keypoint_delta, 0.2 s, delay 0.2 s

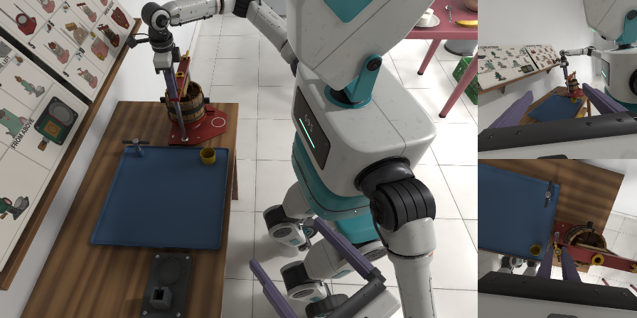R -236 666 838, 0 100 0, -4 0 100, 19. L 74 502 217, -55 7 83, 84 3 55, 128. Base. Camera 918, -2 78 63, 100 2 0

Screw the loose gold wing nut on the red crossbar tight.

R500500500490500521510500479 L500500500500500500500500500 B500500500
